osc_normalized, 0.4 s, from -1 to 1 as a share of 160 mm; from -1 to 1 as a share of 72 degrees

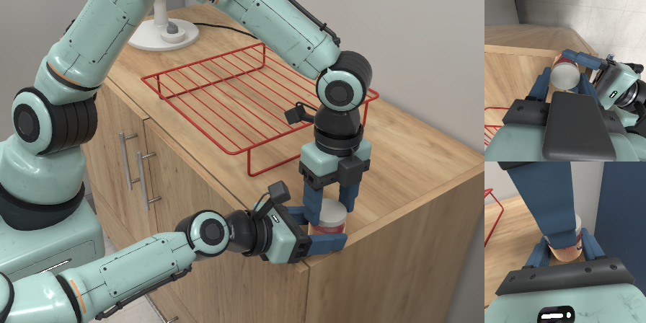R 269 475 27, 17 94 -31, 98 -18 0, 58. L 270 475 71, 0 0 -100, -10 -99 0, 56. Camera 733 -5 638, -67 45 -59, 57 82 -1

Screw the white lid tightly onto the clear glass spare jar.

[0.000, 0.000, 0.000, 0.000, 0.000, 0.000, -0.01, -0.002, 0.000, 0.000, 0.000, 0.000, -0.509, 0.03]
